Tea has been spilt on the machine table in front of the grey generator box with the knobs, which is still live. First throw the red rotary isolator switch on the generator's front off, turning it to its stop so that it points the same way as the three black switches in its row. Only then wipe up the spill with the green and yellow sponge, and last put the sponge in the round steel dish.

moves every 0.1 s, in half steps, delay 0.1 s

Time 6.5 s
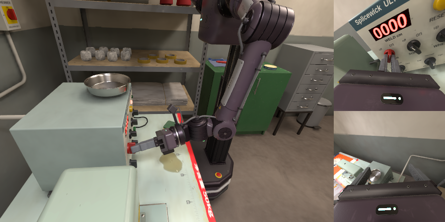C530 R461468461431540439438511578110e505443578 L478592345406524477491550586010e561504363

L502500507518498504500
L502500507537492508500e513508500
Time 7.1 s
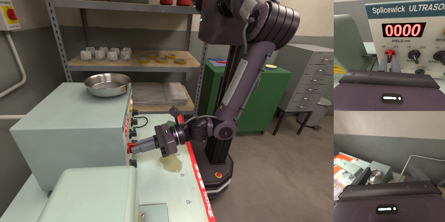C530 R461468461431540439438511578110e505443578 L478593346406524478479506598011e564504363

L502498504569480516500
L502498504563480516500
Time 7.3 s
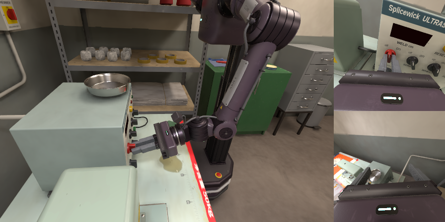C530 R461468461431540439438511578110e506443578 L478593346405524479473478594012e564505363

L502498504550484514490
L503498502534488509500
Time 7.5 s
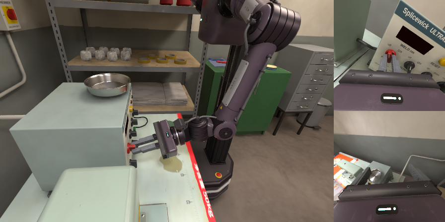C530 R461468461431540439438511578110e506443578 L477593346405524479470456585013e565505363

L503498502518492504500
L503498502509494502518
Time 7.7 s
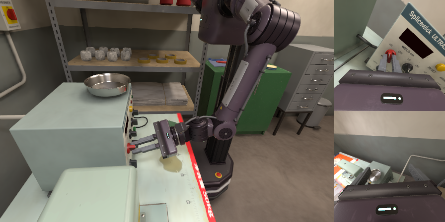C530 R460468461431540439438511578110e505443578 L477593346405523478469449580013e565505363

hold
L503498502507496501500
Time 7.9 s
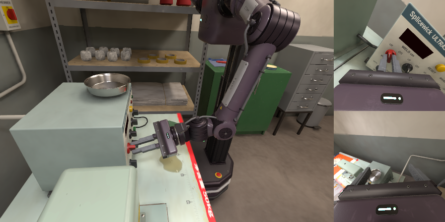C530 R460468461431540439438511578110e505443578 L477593346405523478469448580013e565505363

hold
hold
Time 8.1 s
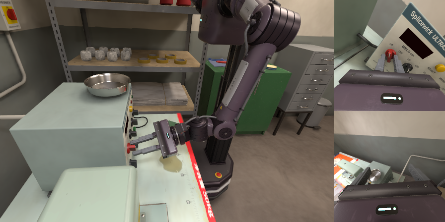C530 R461468461431540439438511578110e505443578 L478593346405524478468447579030e565505363

hold
hold
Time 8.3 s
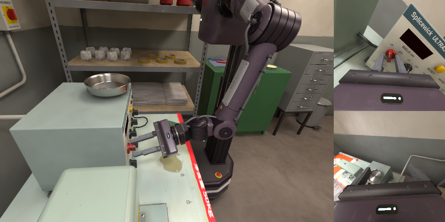C530 R461468461431539439438511578110e505443578 L478593346406524477468446578031e565505363

hold
hold
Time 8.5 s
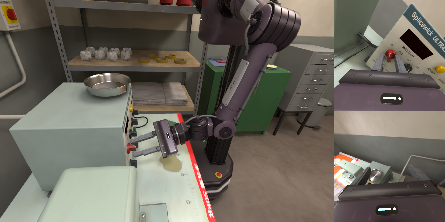C530 R461468461431539439438511578110e505443578 L478593346406524477468446578031e565505363

hold
L502496504
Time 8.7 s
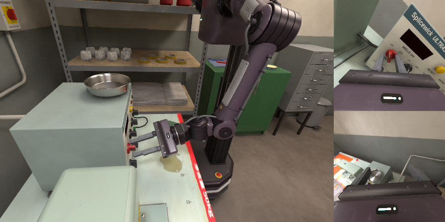C530 R461468461431540439438511578110e505443578 L478593346406524477467446578031e565505363

hold
L503496502
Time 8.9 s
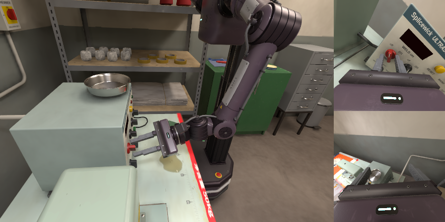C530 R461468461431540439438511578110e505443578 L478592346406524477467446578031e565505363

hold
hold
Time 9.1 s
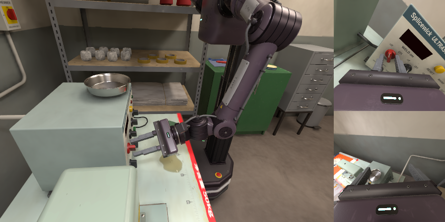C530 R461468461431540439438511578110e505443578 L478592346406524477467446578031e565505363

L512494504
L527492508
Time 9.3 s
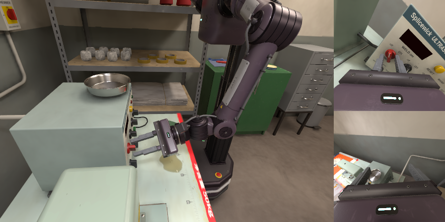C530 R461468461431540439438511578110e505443578 L478592346406524477468446578031e565505363

L548488520496502495500
L561486532493504489506
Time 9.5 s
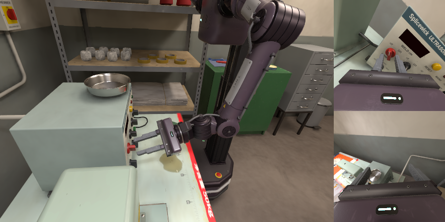C530 R460468461431540439438511578110e505443578 L482592347406525477467446578031e567504363

L555494540488508483500
L539502548483510476511
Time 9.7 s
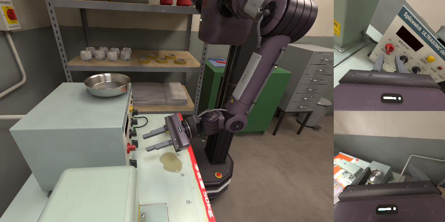C530 R461468461431539439438511578110e505443578 L489590351407529478466451580031e570500362

L529506548481510472500
L524506547481512472516
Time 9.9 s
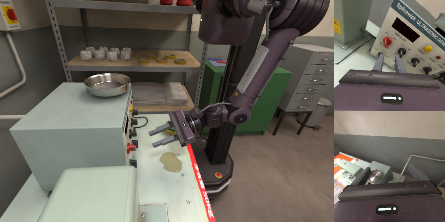C530 R461468461431539439438511578110e505443578 L493591357409537479464460585038e574495361

L524506547481512472500
L529508548482512471505
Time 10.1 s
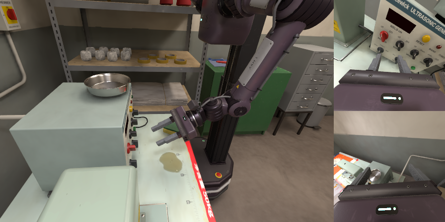C530 R460468461431540439438511578110e505443578 L495592361413545480465471589047e577492361

L530508549484512472500
L529506551485514473505
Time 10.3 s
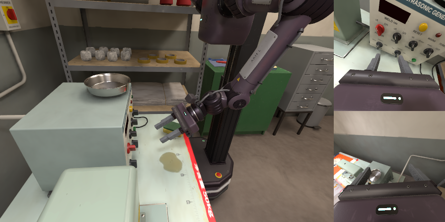C530 R460468461431540439438511578110e505443578 L498593367418553481466481592052e579488361

L528506552485516473500
L529506553485518473505
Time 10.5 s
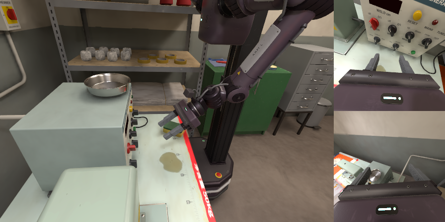C530 R461468461431539439438511578110e505443578 L501594372423561482470490595057e581486361

L531506555488522473500
L533506556490522474506
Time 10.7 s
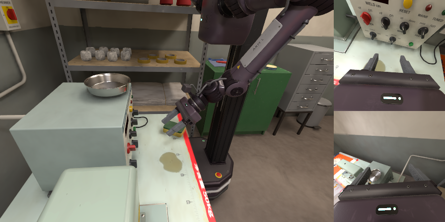C530 R461468461431539439438511578110e505443578 L504595378428568484476498597062e583484362

L531506557491524475500
L533508559496526476506
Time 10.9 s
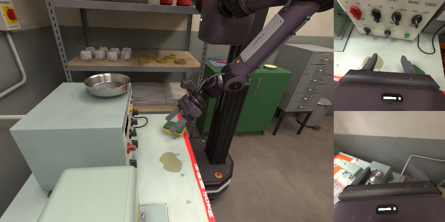C530 R461468461431539439438511578110e505443578 L508596384434574487485504599068e584482362

L531506557497526478500
L531506557499528479505
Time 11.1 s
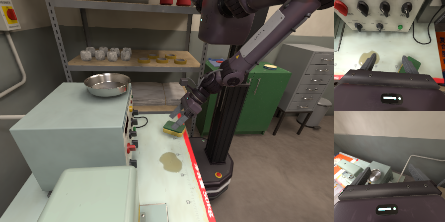C530 R461468461431539439438511578110e505443578 L511597391440579493496506600074e585480362

L530510556499528479500e507504501
L528512552499528479506e500510500
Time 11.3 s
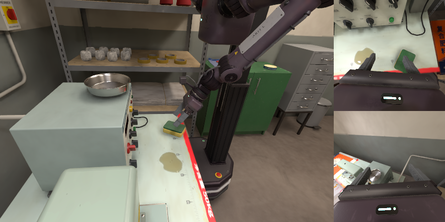C530 R461468461431539439438511578110e505443578 L515598397446584498507507600079e586479363

L525516550500530480500
L523520546502530478505
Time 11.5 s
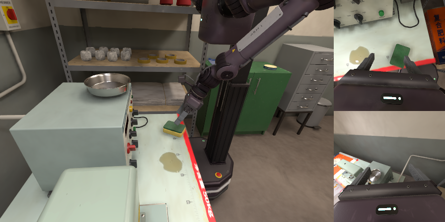C530 R461468461431539439438511578110e505443578 L517599402453588504519506598085e586480363

L515526537499528479500
L508530529500524480500
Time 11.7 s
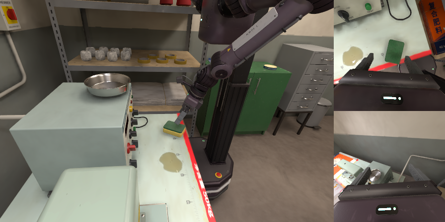C530 R461468461431539439438511578110e505443578 L519602407461592509531504595090e584482362

L502526520501518486500
L501518511500512490500
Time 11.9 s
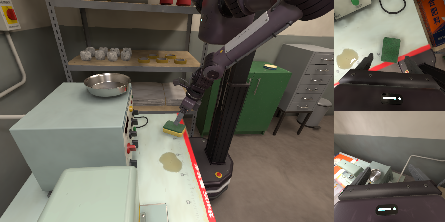C530 R460468461431540439438511578110e505443578 L520605410468594512539501592090e580486361

L504508505499506494500
L502500501
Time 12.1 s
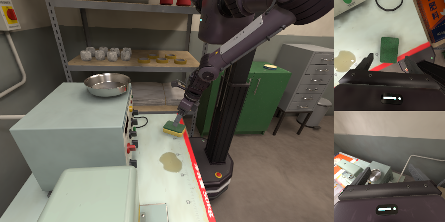C530 R460468461431540439438511578110e505443578 L520607410472595513542500591090e578488361

hold
hold
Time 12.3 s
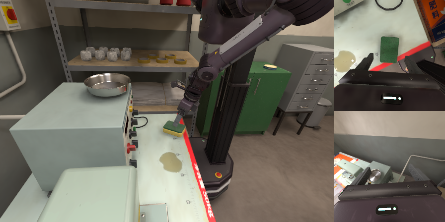C530 R461468461431539439438511578110e505443578 L520607410472595513543500591090e577488361

L499508504
L495518506
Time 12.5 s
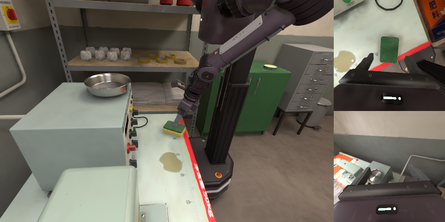C530 R461468461431539439438511578110e505443578 L520608410472595513542500591090e577488361

L493532509
L490542510500498500496
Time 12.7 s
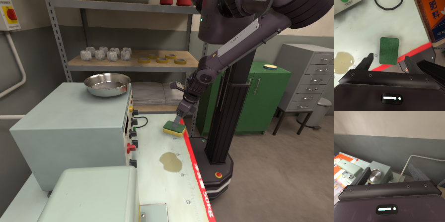C530 R461468461431539439438511578110e505443578 L519610411472595513542500591090e576490361

L488546509
L489542507499500502494
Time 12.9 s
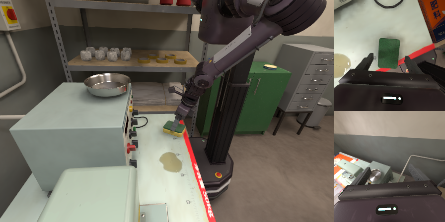C530 R460468461431540439438511578110e505443578 L517616412472595513542500591090e572494361

L492532507
L495520506500500500500
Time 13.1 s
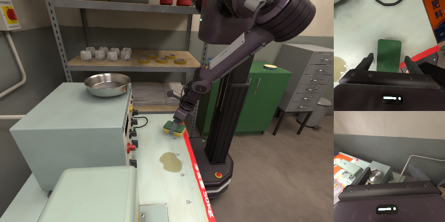C530 R460468461431540439438511578110e505443578 L516620413472595513542500591088e569498362

L499508504
hold
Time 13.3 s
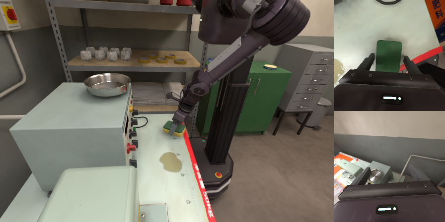C530 R461468461431540439438511578110e505443578 L515622413472595513542500591084e567500362

hold
L502498501500500500460
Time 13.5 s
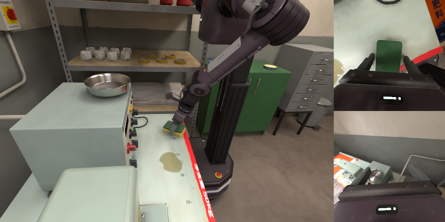C530 R461468461431539439438511578110e505443578 L515622413472595513542500591084e567500362

L502498501500500500460
L502498501500500500471
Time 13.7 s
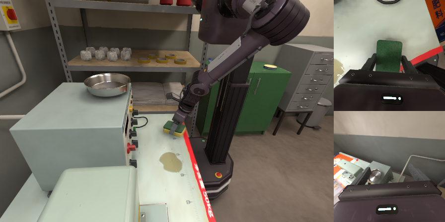C530 R461468461431539439438511578110e505443578 L515622413472595513542500591063e567500362

hold
hold
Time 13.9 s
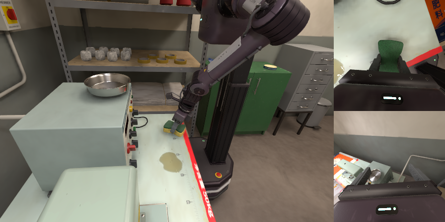C530 R461468461431539439438511578110e505443578 L515622413472595513542500591044e567500362

hold
hold
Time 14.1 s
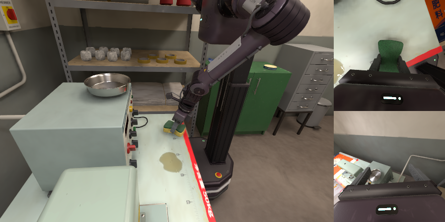C530 R461468461431539439438511578110e505443578 L515622413472595513542500591043e567500362

hold
hold
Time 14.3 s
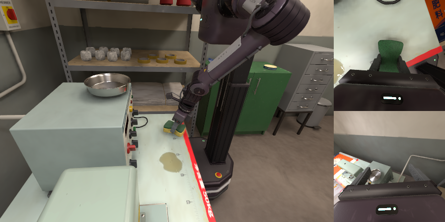C530 R461468461431540439438511578110e505443578 L515622413472595513542500591043e567500362

L500488497
L499476492499498502500
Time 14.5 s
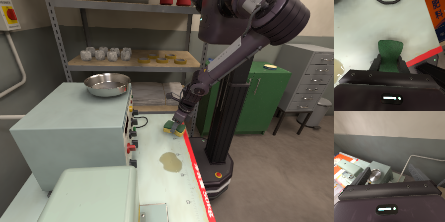C530 R461468461431540439438511578110e505443578 L516622413472595513542499591043e567500362

L497470485499486502500
L496472479500472500500
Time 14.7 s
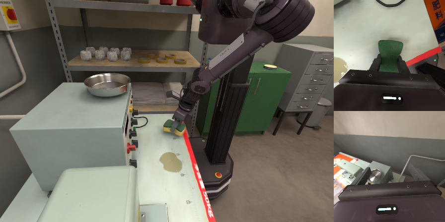C530 R460468461431540439438511578110e505443578 L515619411471595512540500592043e568498362

L494480478500466500500
L496488479500466500500
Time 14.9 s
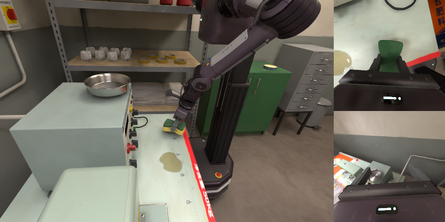C530 R461468461431539439438511578110e505443578 L514616409470595509528500596043e570496361

L498494483500466500500
L498498483500464500500
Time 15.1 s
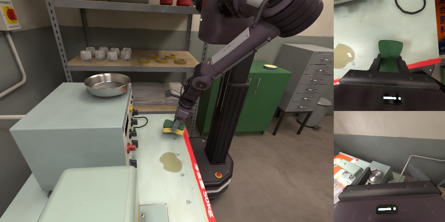C530 R461468461431539439438511578110e505443578 L514615406469595505515500599043e571495361

L497500485500464500500
L499500484500466500500
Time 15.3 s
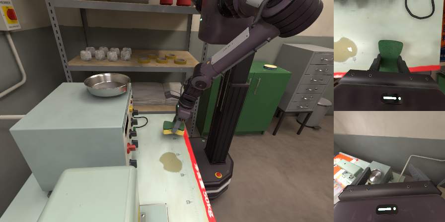C530 R461468461431540439438511578110e505443578 L513615404469595501501500600043e571495361

L499500484500466500500
L499502484498464499500
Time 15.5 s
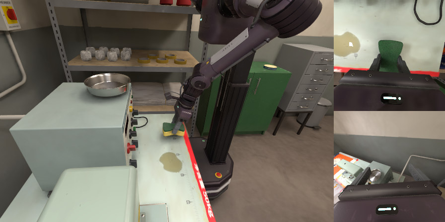C530 R461468461431540439438511578110e505443578 L513616402469595497488499599043e571495361

L498502486498464499500
L500500487500466500500
